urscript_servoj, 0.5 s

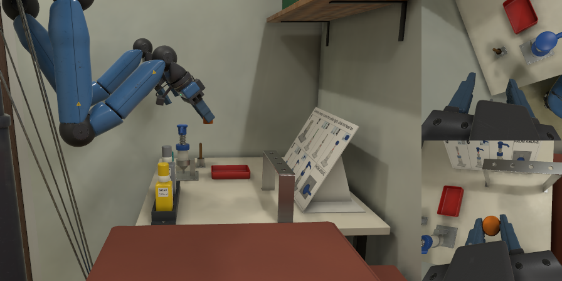R joints 14 -8 141 -5 -97 6, 439 -327 278, 55 -23 -80, -39 -92 0, 29. L joints -20 19 114 0 -104 -58, 568 37 300, 47 -17 -87, -87 -25 -42, 56. Torso joints 750. Base. Camera -353 -1228 466, 65 73 -22, 74 -67 -1
servoj([0.2494, -0.1420, 2.4571, -0.0895, -1.6845, 0.1104]) # right
rq_move(176) # right
servoj([-0.3491, 0.3305, 1.9973, 0.0026, -1.8076, -1.0076]) # left
rq_move(103) # left
set_torso([0.750])
set_base([0.000, 0.000, 0.0000])

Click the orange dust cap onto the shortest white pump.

servoj([0.2083, -0.5667, 2.4980, -0.1774, -1.3205, 0.2835]) # right
rq_move(187) # right
set_base([0.000, 0.000, 0.0001])
